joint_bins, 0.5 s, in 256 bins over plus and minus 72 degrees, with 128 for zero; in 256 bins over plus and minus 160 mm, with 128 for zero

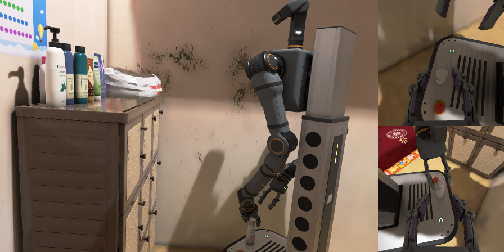R joints -36 4 79 68 -56 55, 149 -78 448, 13 73 -67, 99 -17 0, 55. L joints -25 -8 59 53 -39 57, 163 14 373, 16 -59 -79, -97 -26 0, 52. Torso joints 591. Camera -512 1143 1049, 71 -69 -16, -69 -72 6

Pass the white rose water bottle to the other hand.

131 125 123 126 129 126 133 114 134 157 125 111 139 156 128
